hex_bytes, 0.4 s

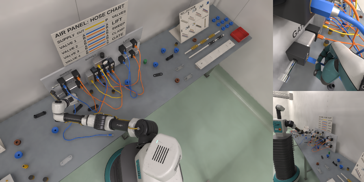R -348 1359 561, -25 92 32, 79 0 61, 0, tips 17 37 106, 19 54 108, 7 44 63, -10 41 56, -21 41 51. Base. Camera 2301, 10 90 43, 99 -11 0

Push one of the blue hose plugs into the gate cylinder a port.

84B80E81D800800800FFF8038397DF8027DC7E08008008007FD8197F2800800800800800800
